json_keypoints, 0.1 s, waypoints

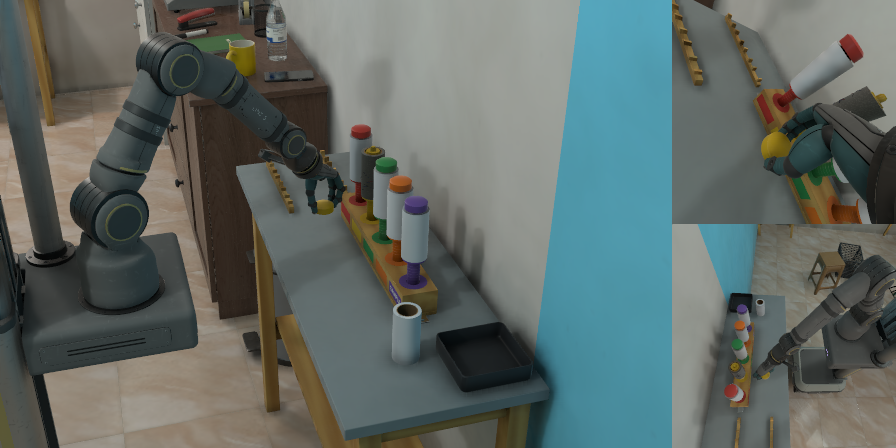R 484 230 103, 0 0 -100, 88 47 0, 34, tips 12 16 104, 17 62 105, 3 62 105. Base. Camera 87 -1337 979, 23 84 -50, 96 -27 -1
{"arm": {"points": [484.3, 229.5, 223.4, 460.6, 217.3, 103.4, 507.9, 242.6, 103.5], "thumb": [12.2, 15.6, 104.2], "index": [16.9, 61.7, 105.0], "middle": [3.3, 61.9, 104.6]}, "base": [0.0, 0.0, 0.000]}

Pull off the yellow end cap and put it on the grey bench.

{"arm": {"points": [482.4, 229.0, 178.5, 465.2, 220.3, 58.5, 499.8, 238.8, 58.6], "thumb": [15.1, 49.6, 92.2], "index": [16.6, 37.9, 97.1], "middle": [3.3, 50.5, 101.3]}, "base": [0.4, 0.3, 0.001]}
